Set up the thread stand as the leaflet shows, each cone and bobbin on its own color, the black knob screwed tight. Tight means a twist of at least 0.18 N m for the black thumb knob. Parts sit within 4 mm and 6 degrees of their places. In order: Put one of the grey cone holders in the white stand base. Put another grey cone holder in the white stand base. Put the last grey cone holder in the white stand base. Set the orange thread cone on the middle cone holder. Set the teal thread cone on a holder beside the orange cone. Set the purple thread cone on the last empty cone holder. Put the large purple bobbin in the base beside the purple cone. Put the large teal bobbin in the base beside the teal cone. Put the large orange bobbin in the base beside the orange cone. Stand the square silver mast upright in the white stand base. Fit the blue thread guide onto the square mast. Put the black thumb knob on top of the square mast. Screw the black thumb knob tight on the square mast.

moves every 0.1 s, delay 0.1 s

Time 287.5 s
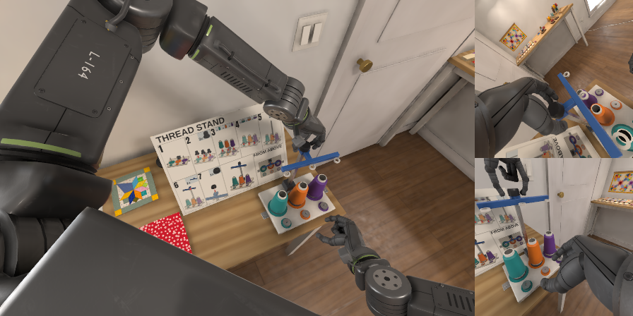C556 R561645292449576540562500578025t512513604i512564605m505536563r492534555l482533550e625574227 L549618338497600498408496462041t512488604i520434605m505434605r492466555l482467550e466532330 E523556

L502495503503433497500t500497500i500502500r500501500e529519498
L502497500502455498500t500498500m500501500
L501498499502476499500t500494499i500504499m500503499r500500499l500500499
Lt500499500i500501500m501500500r500499500l500500501
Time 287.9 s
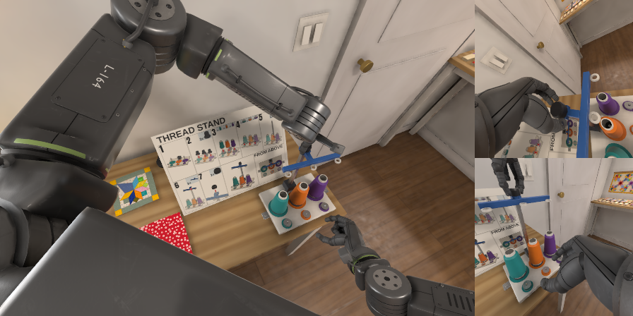C556 R561645292449576540562500578025t512513604i512564605m505536563r492534555l482533550e626574227 L550617339500600499453499412035t513484604i520436605m505436605r492467555l482467550e472539330 E523556

Lt500495500i500503500m500502500r500499499l500500499
Lt500500501i500501501m500501501r500500501l500500501
Lt500497500i500505500m500504500
Lt500496500i500505500m500504500
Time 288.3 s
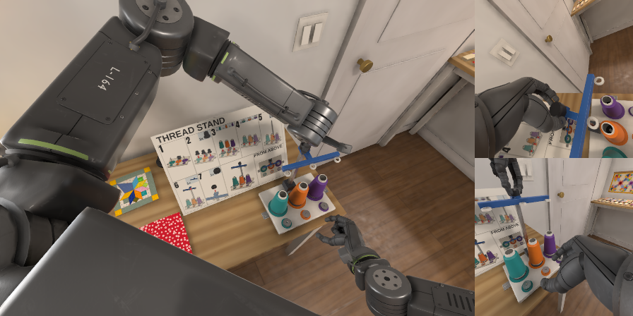C556 R561645292449576540562500578025t512513604i512564605m505536563r492534555l482533550e626574227 L550617339500600500460500408029t513480604i520439606m505438605r492466555l482467550e474539330 E523556

Li500506500m500505500
Lt500501500i500501500m500504500
Lt500499500i500502500m500499500
Lt500493499i499503499m500501500r500500499l501500499
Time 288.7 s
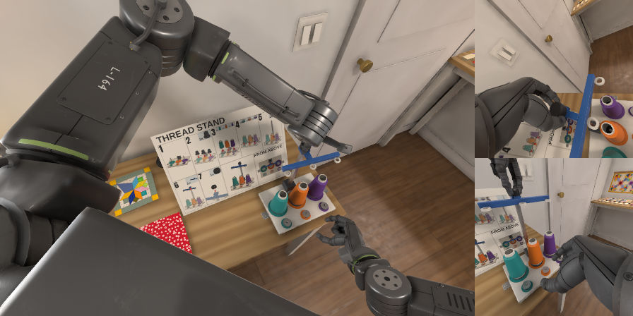C556 R561645292449576540562500578025t512513604i512564605m505536563r492534555l482533550e626574227 L550617339500600500460500408026t513481605i520443606m505442605r492466556l482467550e474539330 E523556

Lt501488497i499505499m500502499r500500497l501500498
Lt501486496i499506498m500505498
L499499499500512500500t501488497i499507498l501500498
L499499499500534500500t501488497i499508498m500506498r500500498l501500498
L498499499500555500500r500500498e469491504
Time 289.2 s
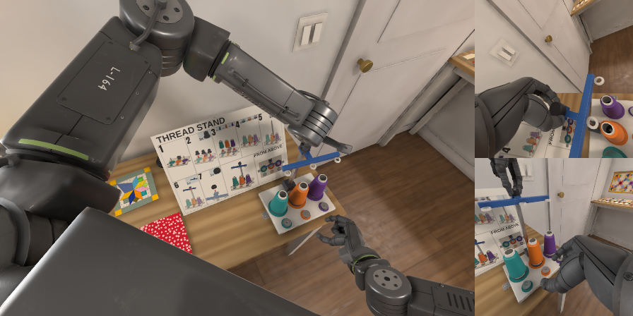C556 R561645292449576540562500578025t512513604i512564605m505536563r492534555l482533550e626574227 L550618339499600500456500410023t513478604i520443605m505442605r492466553l483467548e472539330 E523556

L497500499499570500500r500500498l500500498
L496500499499570500500e487473497
L498499500500560499500r500500498l500500498e501472494
L501498502501548497500e497494499
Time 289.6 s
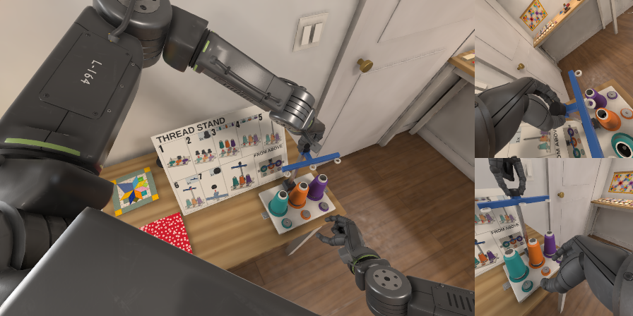C556 R561645292449576540562500578025t512513604i512564605m505536563r492534555l482533550e626574227 L550618338497600499410497457023t513478604i520443605m505442604r492466551l483467546e466533330 E523556

L502498503501541497500
L501499503500540498500t500488497r500499498l500499499
L499499501499548499500
L497499500499558499500
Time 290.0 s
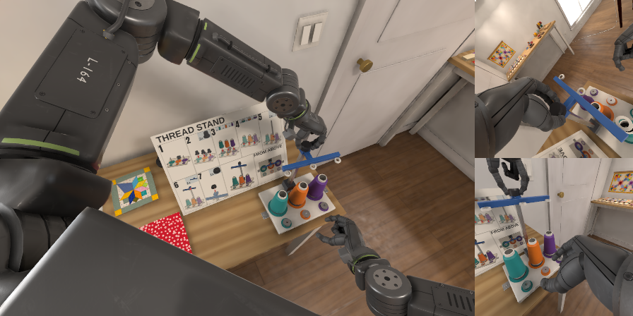C556 R561645292449576540562500578025t512513604i512564605m505536563r492534555l482533550e625574227 L550618339498600501400498495023t513478604i520443605m505442605r492466549l483467545e463537331 E523556

L497499499499568498500
L498499498498572498500t499490498i499506499m500504499l500499499e536543493
L499499497498557497500t500496500i500502500m500501500l500500499
L500498497498536498500t500501500i500499500m500499500l500500501
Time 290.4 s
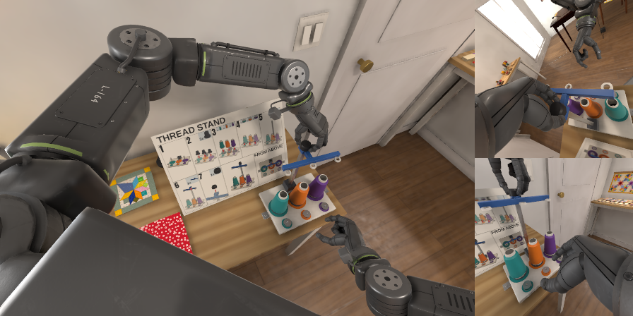C557 R561645291449576540562500578025t512513604i512564605m505536563r492534555l482533550e626574226 L550618340498600501416498555023t513478604i520443605m505442605r492466548l482466544e465555332 E523556

Lt500501500i500499500m500499500l500501501
Lt500502500i500498500m500498500
Lt500502500i500498500m500497500
L498500499501501500500t500504500i500496500m500496500
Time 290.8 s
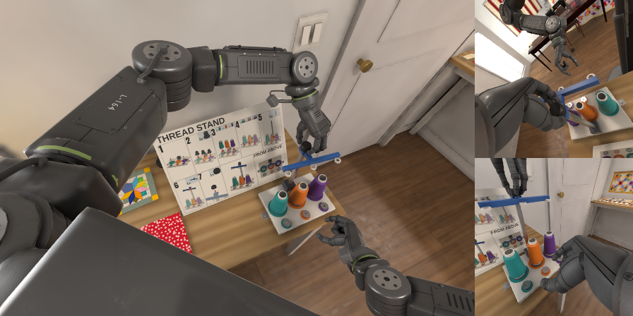C557 R561645291449576540562500578025t512513604i512564605m505536563r492534555l482533550e626574227 L550618339500600499437500578027t514481605i520441606m505440605r492466548l482467544e472558330 E523556

Lt499504500i500496500m500497500r500500502l500500501
Lm500499500r500502503l500500503
Lr500501505
Lr500500503l501501502
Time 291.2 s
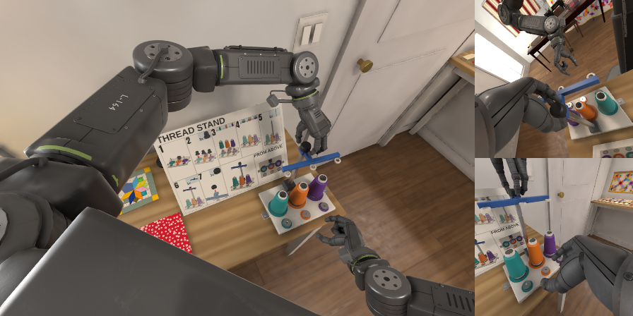C557 R561645291449576540562500578025t512513604i512564605m505536563r492534555l482533550e626574227 L550618339500600500438500578034t513484605i520437606m505437605r492466550l482467545e472558330 E523556

Lr500500502l501501502
Lr500500502
Ll500500502
hold
Lr499500501
hold
L499499499500498500500t500501500i500499500m500498501r500499501
